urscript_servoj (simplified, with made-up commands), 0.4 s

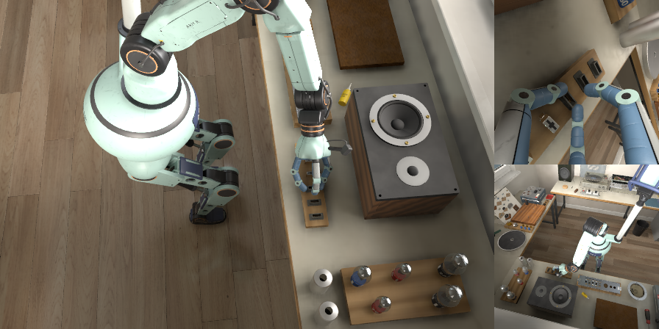R joints 22 32 121 -89 38 -146, 341 -332 38, -3 -70 -71, -88 -32 36, 30, tips 0 -23 146, 17 11 145, -21 14 146. Torso joints 195. Base. Camera 135 -799 1202, 3 43 -90, 99 -11 -2
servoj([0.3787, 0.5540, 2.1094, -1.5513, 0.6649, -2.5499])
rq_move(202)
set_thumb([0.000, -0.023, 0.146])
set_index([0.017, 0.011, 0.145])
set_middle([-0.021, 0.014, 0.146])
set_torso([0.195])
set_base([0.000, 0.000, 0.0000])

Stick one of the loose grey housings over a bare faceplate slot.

servoj([0.3085, 0.4116, 2.1462, -1.3675, 0.7122, -2.7096])
rq_move(229)
set_thumb([0.000, -0.022, 0.146])
set_index([0.018, 0.011, 0.145])
set_middle([-0.017, 0.010, 0.145])
